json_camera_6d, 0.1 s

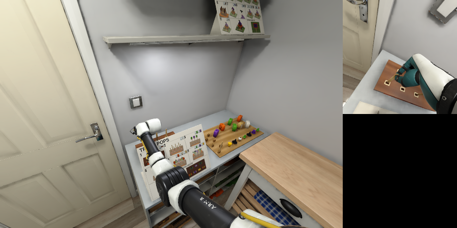R -178 182 825, -14 86 48, -43 -49 75, 0, tips 16 39 124, 17 52 126, 6 45 62, -10 43 55, -22 41 51. Base. Head -23 33. Camera 759, 0 -84 -55
{"arm": {"position": [-0.178, 0.182, 0.825], "rotation": [-0.890, 0.106, -0.443, -0.434, -0.493, 0.754], "gripper": 0.000, "thumb": [0.016, 0.039, 0.124], "index": [0.017, 0.052, 0.126], "middle": [0.006, 0.045, 0.062], "ring": [-0.010, 0.043, 0.055], "little": [-0.022, 0.041, 0.051]}, "base": [0.000, 0.000, 0.000], "head": [-0.409, 0.574]}

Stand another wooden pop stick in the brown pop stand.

{"arm": {"position": [-0.178, 0.187, 0.829], "rotation": [-0.890, 0.106, -0.443, -0.434, -0.492, 0.755], "gripper": 0.000, "thumb": [0.018, 0.050, 0.121], "index": [0.018, 0.043, 0.123], "middle": [0.006, 0.045, 0.063], "ring": [-0.010, 0.044, 0.055], "little": [-0.021, 0.041, 0.051]}, "base": [0.000, 0.000, 0.000], "head": [-0.409, 0.575]}
